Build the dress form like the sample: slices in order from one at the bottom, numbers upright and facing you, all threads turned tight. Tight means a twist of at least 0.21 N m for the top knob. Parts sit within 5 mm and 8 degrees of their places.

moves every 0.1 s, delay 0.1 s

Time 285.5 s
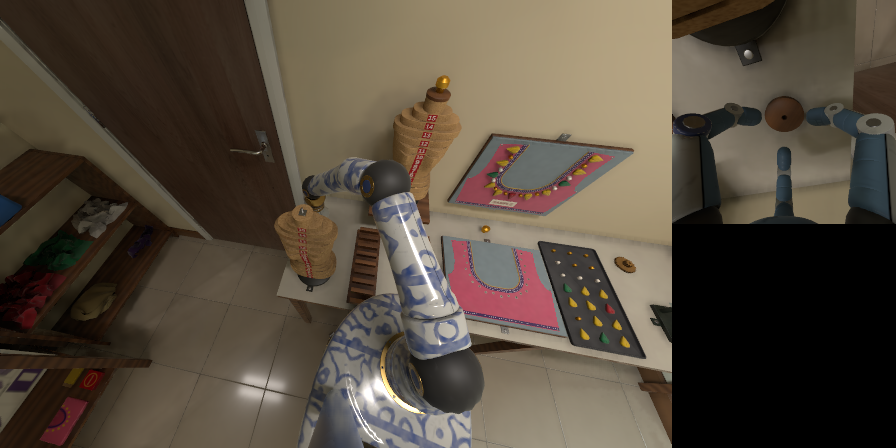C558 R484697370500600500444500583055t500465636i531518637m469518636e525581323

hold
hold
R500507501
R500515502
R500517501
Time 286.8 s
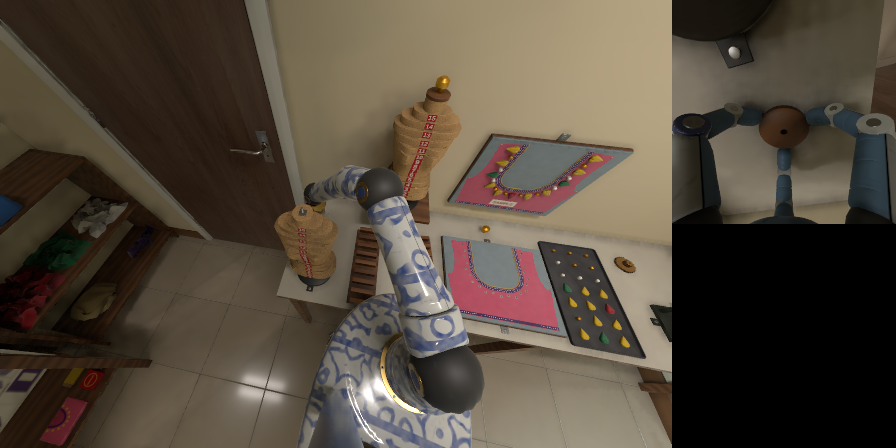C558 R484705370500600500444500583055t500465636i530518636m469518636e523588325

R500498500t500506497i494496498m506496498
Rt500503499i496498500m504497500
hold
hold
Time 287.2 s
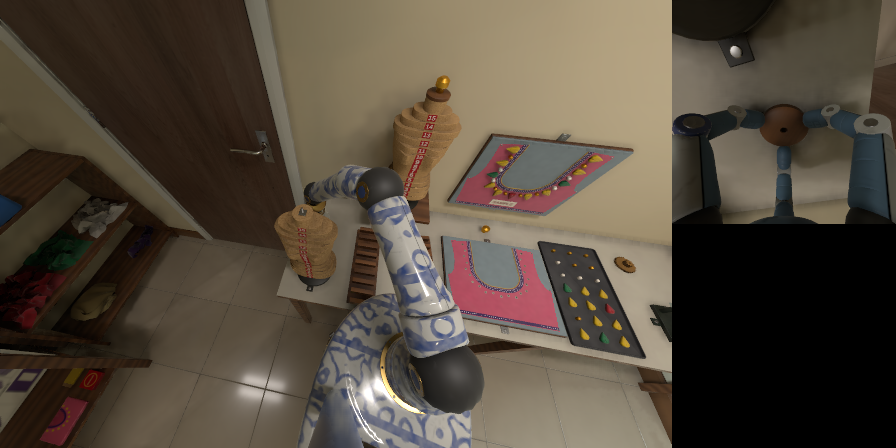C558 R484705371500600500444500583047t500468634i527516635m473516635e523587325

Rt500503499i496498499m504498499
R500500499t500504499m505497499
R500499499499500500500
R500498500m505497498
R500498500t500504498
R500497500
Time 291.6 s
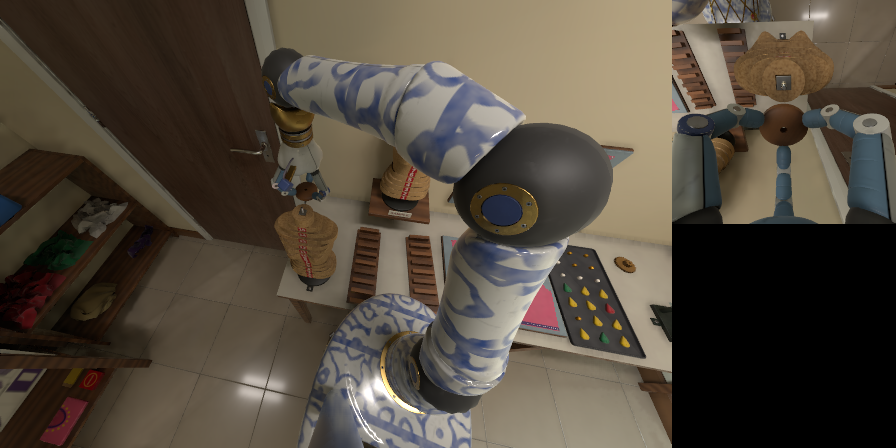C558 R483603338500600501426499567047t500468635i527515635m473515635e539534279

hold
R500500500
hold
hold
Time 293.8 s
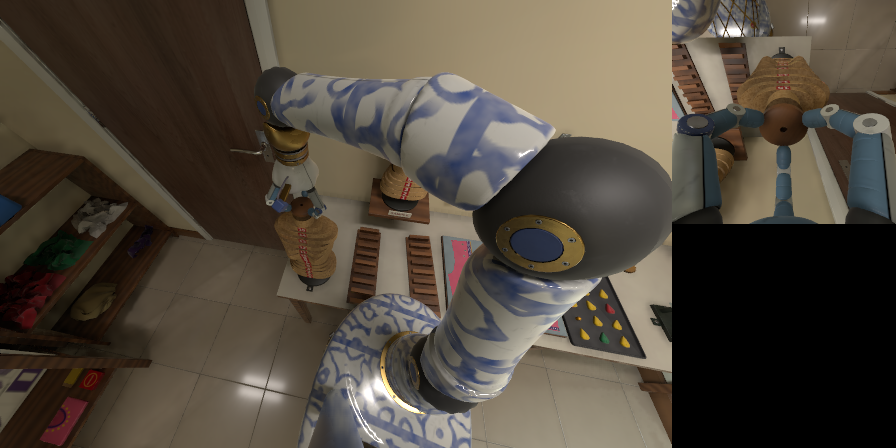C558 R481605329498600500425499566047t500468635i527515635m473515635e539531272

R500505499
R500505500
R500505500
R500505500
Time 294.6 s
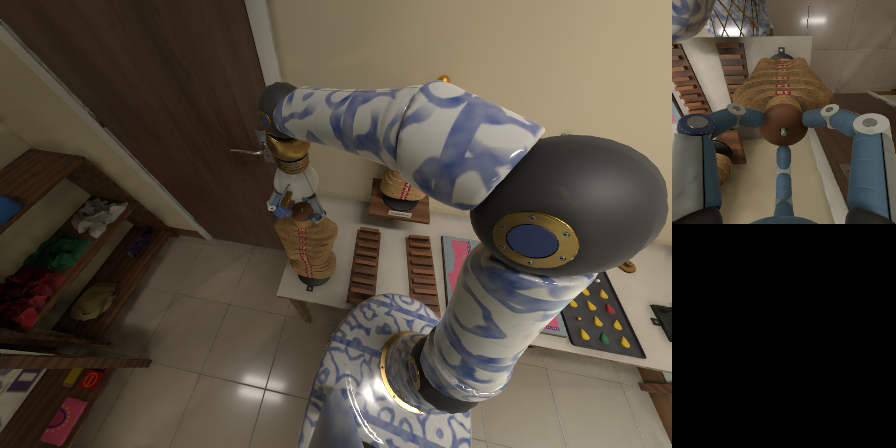C558 R481610329498600500425499566047t500468635i527515635m473515635e539531273

Ri497497499m504496498
hold
Ri496496498
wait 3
Rt500502500i498498501m502498501
Rt500489509i509505509m491505509
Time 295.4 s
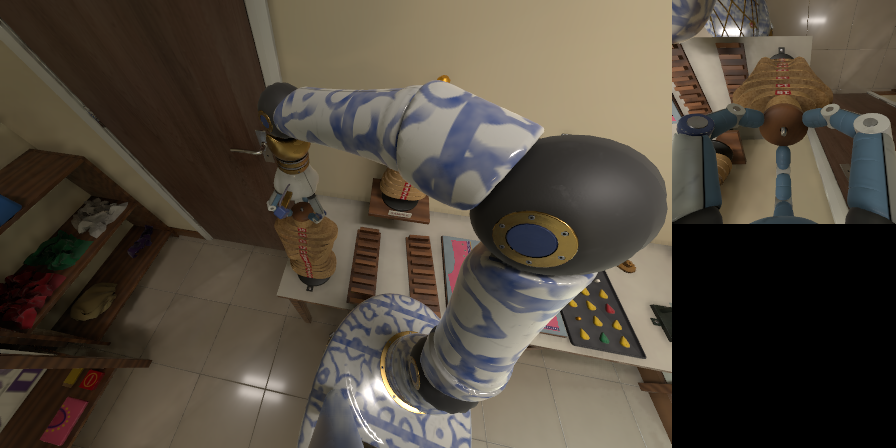C558 R481610329498600500425499566047t500468635i528515635m473515635e539531273

Rt500472514i527516514m473516514
Rt500458512i536522511m460524511
Rt500465504i532519503m469519504
Ri518511499
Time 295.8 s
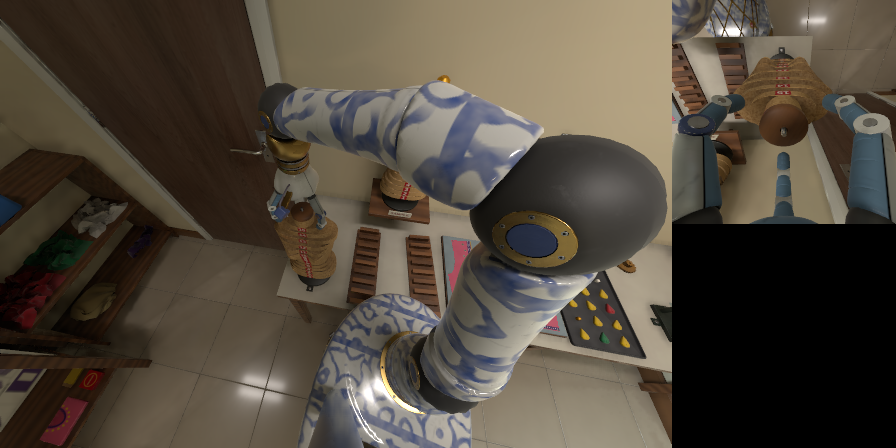C558 R481610329498600500425499566114t500435649i556532649m443532649e539531273

Rt500489498i511507498m491506498
hold
Rt500496499i503502499
hold
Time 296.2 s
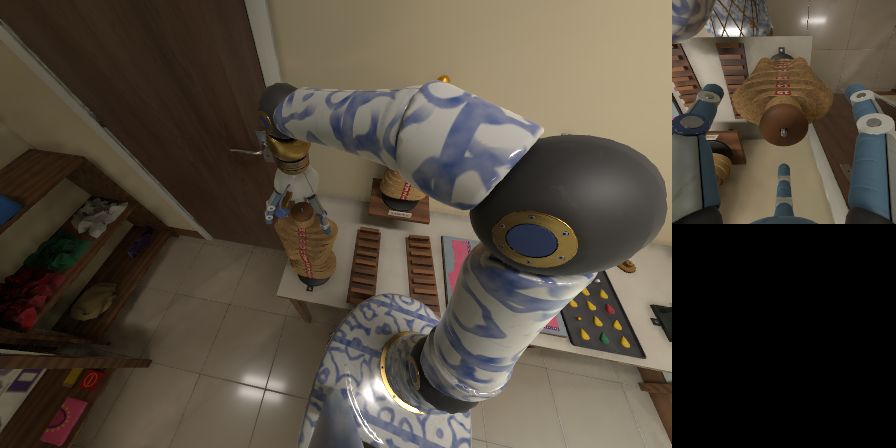C558 R481610329498600500425499566142t500419647i571541647m429541647e539531273

R501494499t500510500i495497500m505497500
R501485499t500513500i490494500m510494500
R502478500i490494500m510494500
R505476503500501500500t500507499i491495499m509495499
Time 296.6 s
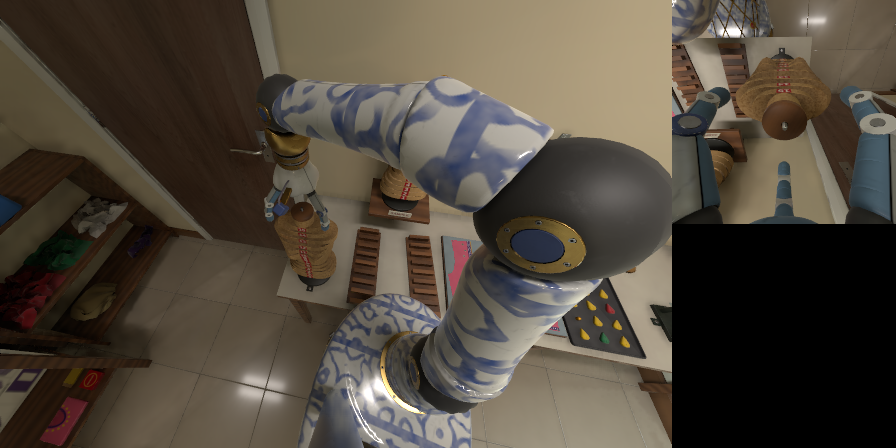C558 R481605329498600500425499566130t500429647i564537647m436537647e539531272

R518481507499504500500t500505499i491495499m509495499
R533488511499508499500t500505500i490494500m509495500
R544496515499510498500t500505500i490494500m510494500
R550504516499511498500t500507500i489494500m511494500
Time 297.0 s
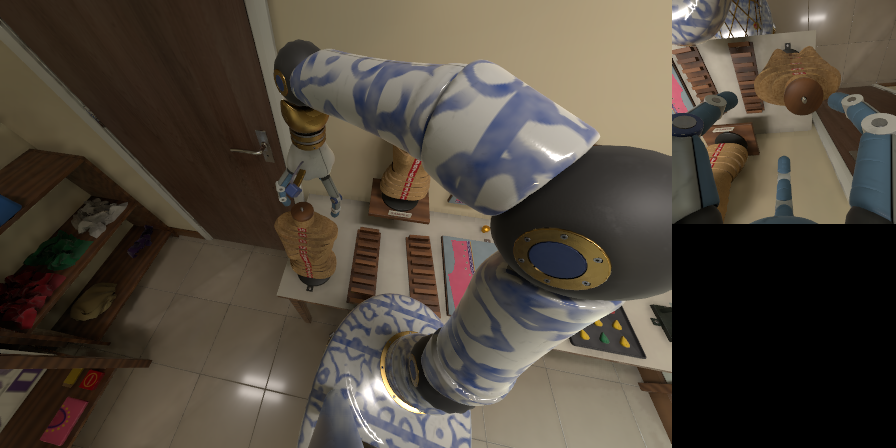C558 R494598333499600499432500574106t500436647i551529647m448530647e542530268

R552509516499511497500t500508500i490494500m510494500
R552512514500511497500t500508500i490494500m510494500
R551515513500510497500t500508500i490494500m510494500
R551516513500510497500t500508500i490494500m510494500
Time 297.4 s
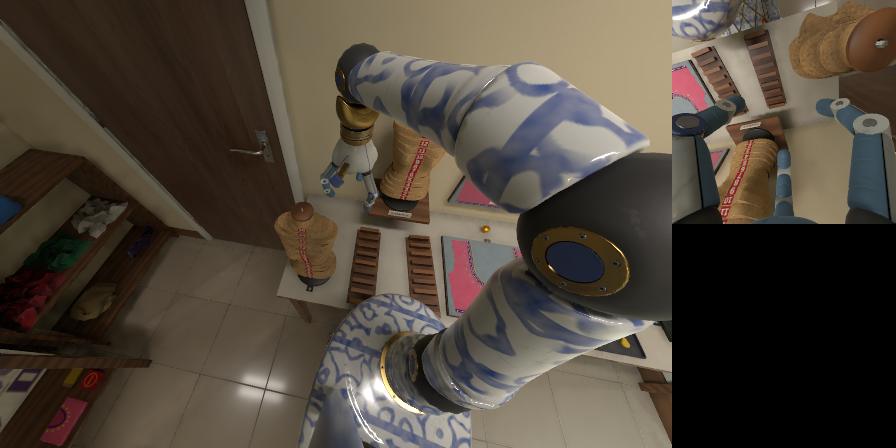C558 R514603339502600498444502583084t500445646i541524647m459524647e544529266

R550518512500510497500t500508500i490494500m510494500
R550520511500509498500t500509500i490494500m510494500
R549522510501508498500t500512500i496498500m505497500
R549523509501508497500t500512500i496498500m505497500
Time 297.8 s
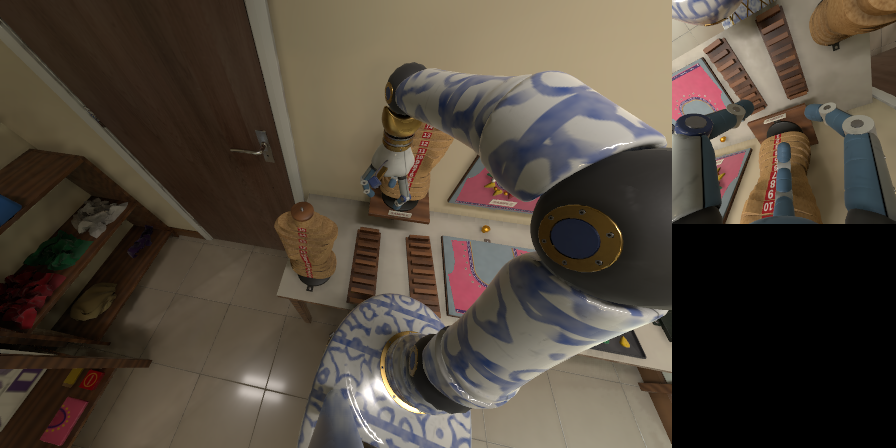C558 R536611344504600497456504590060t500455646i529517647m470517647e548530268

R548524508501508497500t500512500i497499500
R548525508501508497500t500502500i494497499m506497499
R547526508501508497500t500511496i483490493m517490493
R546526508502507498500t500503500i500499500m501500500
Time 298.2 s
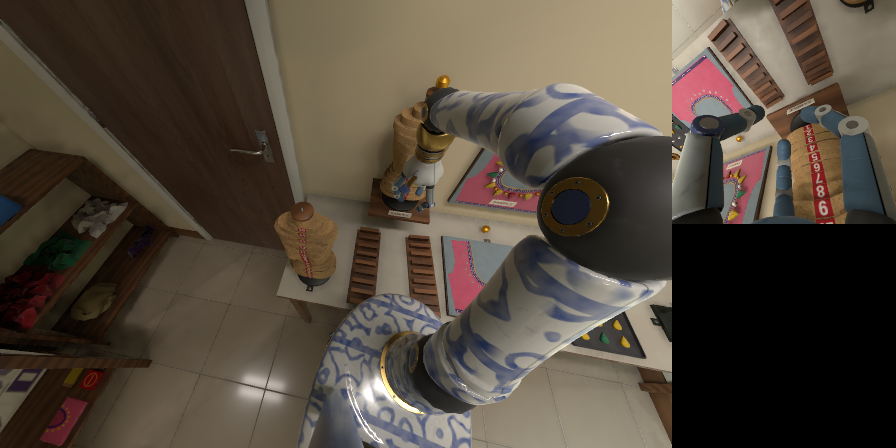C558 R557622348507600497468505595045t500466646i525515646m475515646e553531272

R546527507502507498500t500508499i494496498m507496498
R546528507502507498500t500498502i509505503m491505503
R546528508501506498500
R546529509501506499500t500497501i506504502
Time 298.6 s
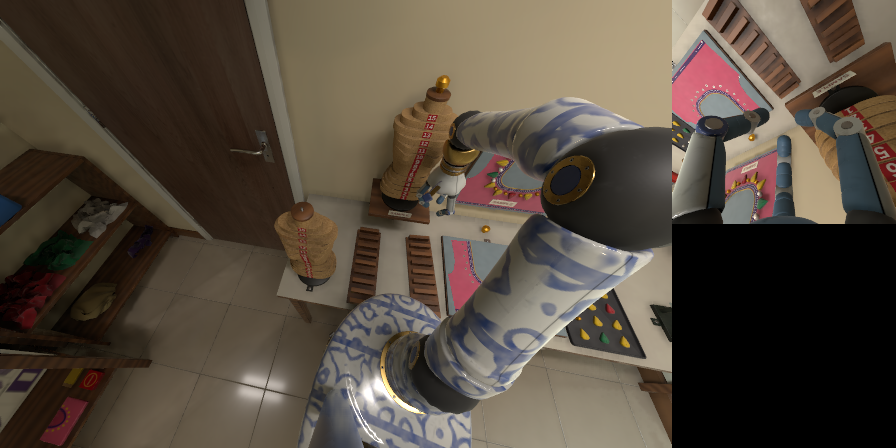C558 R578635351509600498478504598036t500472646i522512645m479512645e559534279

R545529509502507499500
R545529509503507499500
R545530510503506499500
R545531511502506500500
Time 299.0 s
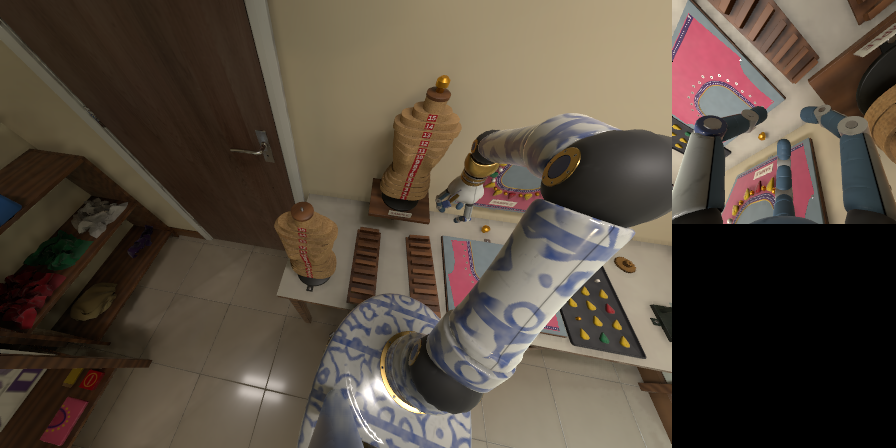C558 R598648355510600500488502599044t500470646i526515646m474515646e569541289

R544530511502506500500
R544530512503506500500
R543531513503506501500
R543531513503506501500
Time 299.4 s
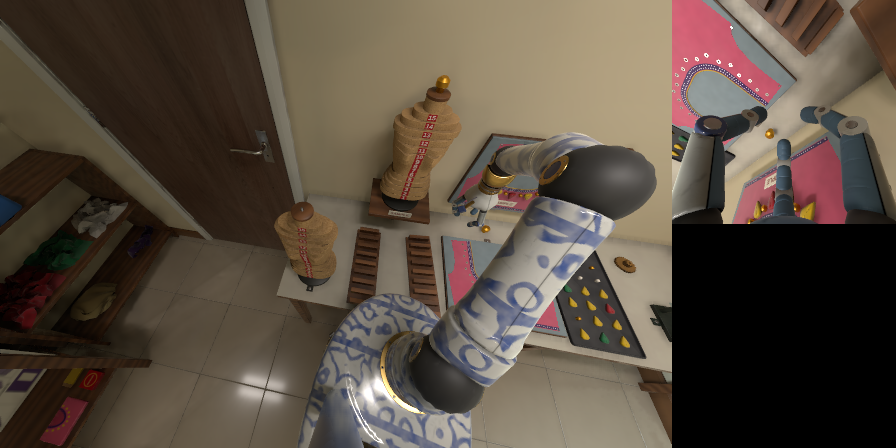C558 R620663360508600501499499600044t500470646i526515646m474515646e584556299

R544531513504506501500
R543531513504506502500
R543531513504506502500
R543531513505506502500
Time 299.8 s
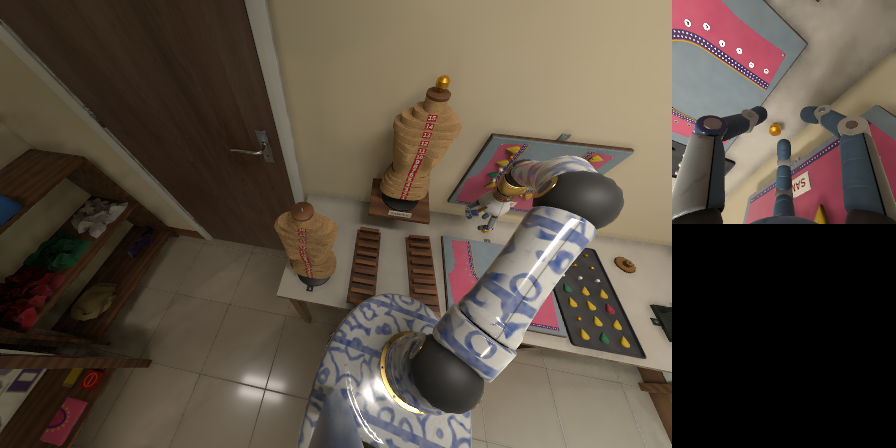C558 R637675365505600504507495600044t500470646i526515646m474515646e594568303

R542530512506506501500
R540529511506505501500
R533523510505505501500
R523516507504504501500
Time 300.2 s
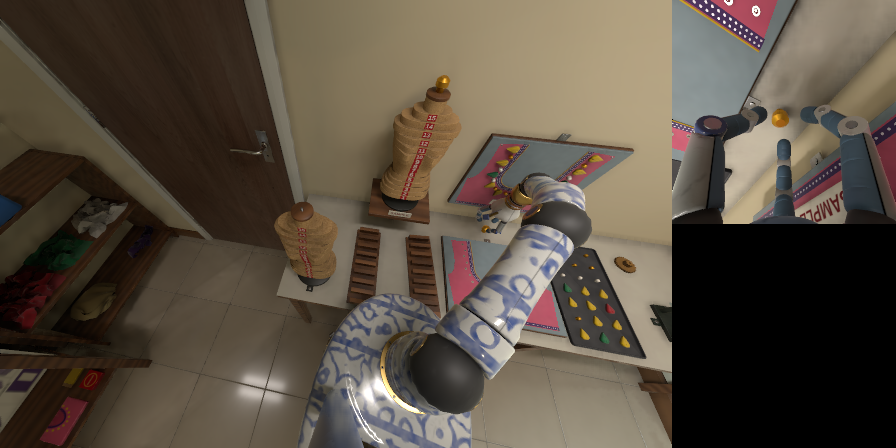C558 R656689370503599511517489598044t500470646i526515646m474515646e606595305

R512509504
R505503502
hold
hold
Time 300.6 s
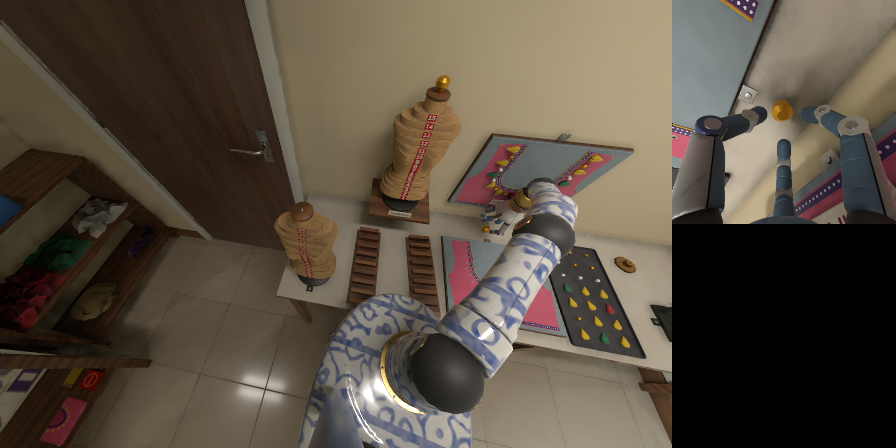C558 R659691371502599513518487597044t500470646i526515646m474515646e607601305

hold
R500509501501500500500
R500518501
R500519501
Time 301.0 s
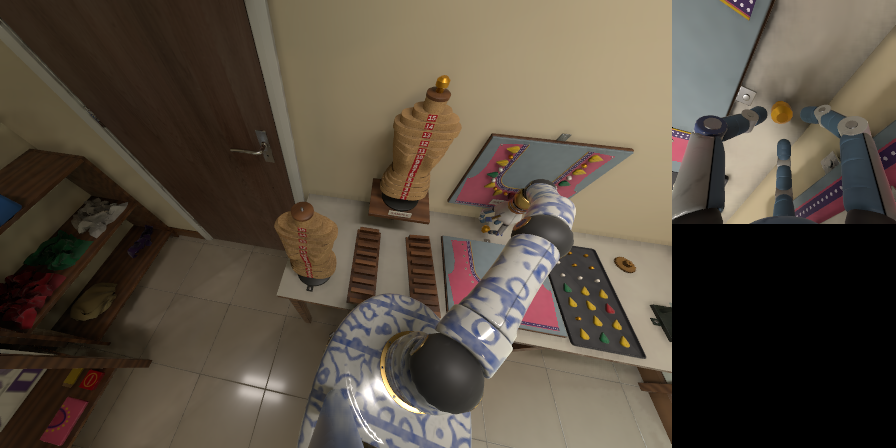C558 R659694371502599514518486597044t500470646i526515646m474515646e608602306

R500515501
R500508501
R500503500
hold
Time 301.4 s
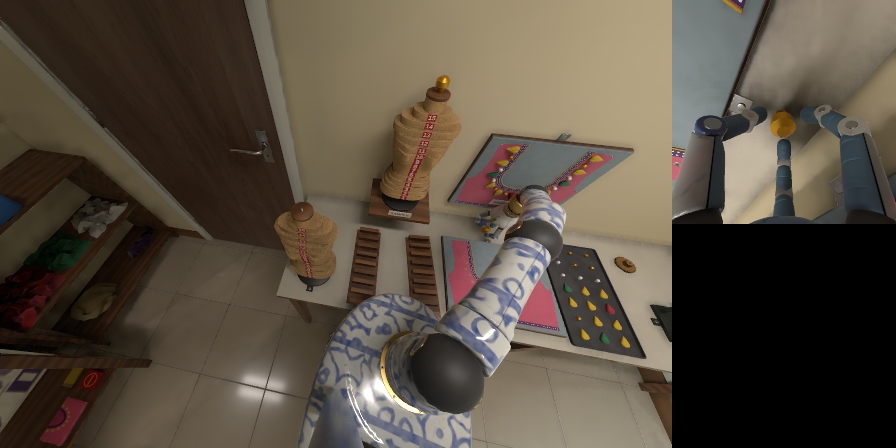C558 R659700371502599514518486597044t500470646i526515646m474515646e607607306

hold
R500500500t500502500i498499500m502499500
R500501500t500505500i496498500m504498500
hold
R500501500t500505500i496497500m504498500
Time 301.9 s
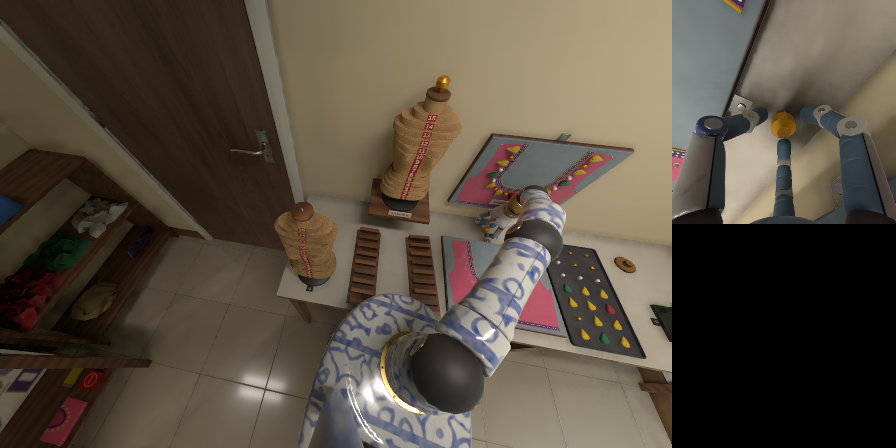C558 R660700371502599514518486597041t500471646i525514646m475514646e608608306

Rt500505500i496497500m504498500
Rt500505500i496497500m504498500
R500499500t500505500i496498500m504498500
Rt500505500i496498500m504498500
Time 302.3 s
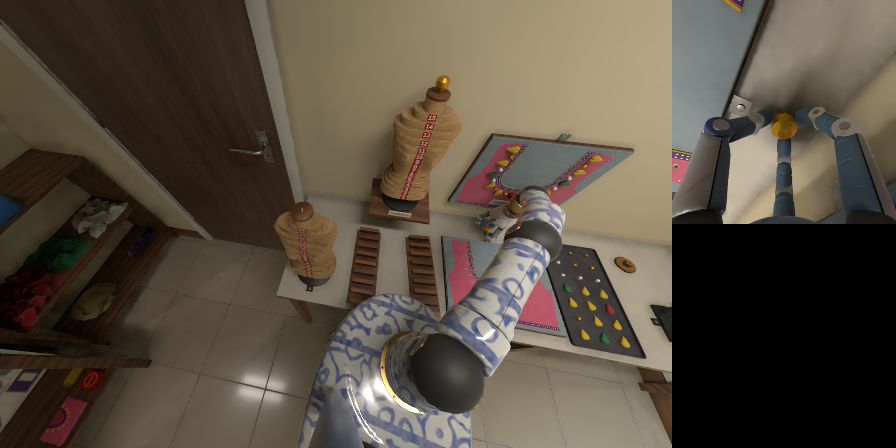C558 R660700371502599514518486597030t500478647i520511647m480512646e608608306

R499498500t500501500i499499500m501499500
R500496500t500505497i493496496m507495496
R500490500t500510495i486492493m513492493
R499483499t500513494i483490491m516491491
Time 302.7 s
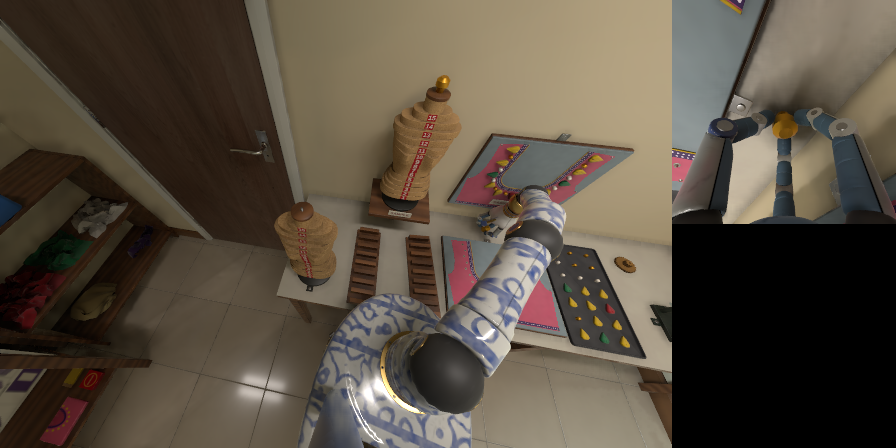C558 R659699371502599514518486597027t500479647i519511647m481511647e608607306

R496480498i485491492
R492478497
R481474495499499500500
R470471492498497501500m515492493
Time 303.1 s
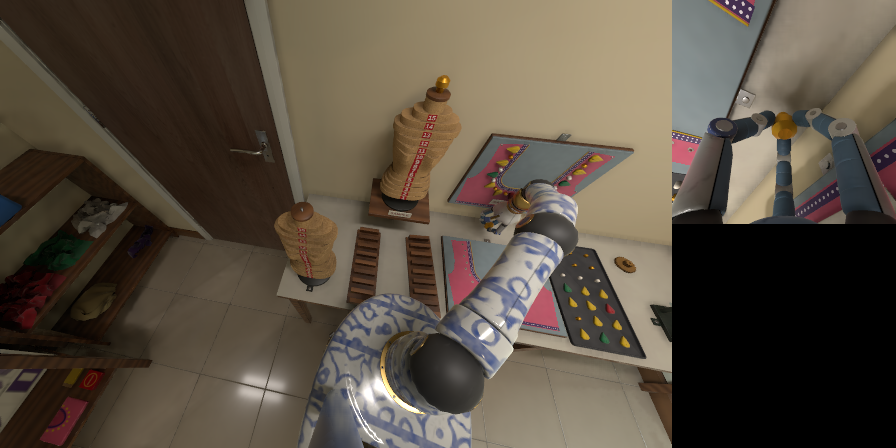C558 R658691371503599514518485597024t500480646i517510646m482510646e607597305

R462471489498497501500
R458472489498497501500
R455472489498496501500e482457489
R454473489498496502500
